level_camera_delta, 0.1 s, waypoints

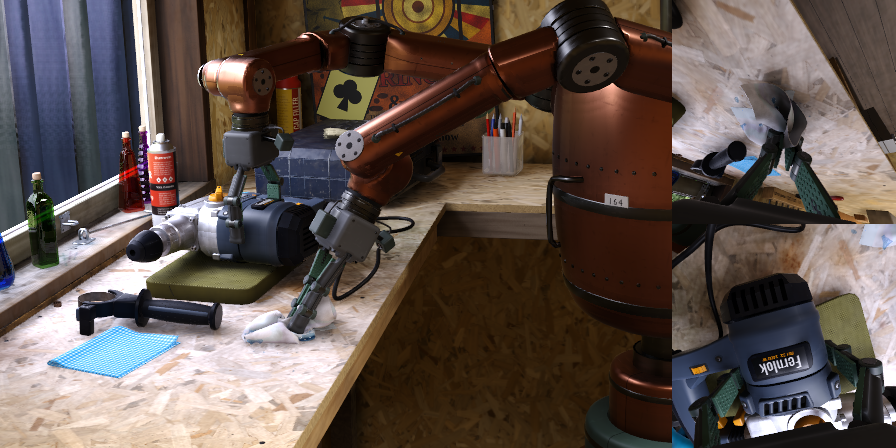R -156 500 1884, 1 100 2, -45 2 -89, 121. L -76 560 1570, -51 84 -19, 36 0 -93, 4. Camera 587, -1 25 97, 100 3 0

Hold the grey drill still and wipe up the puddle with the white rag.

R505495492498500501491 L514502493500500500496
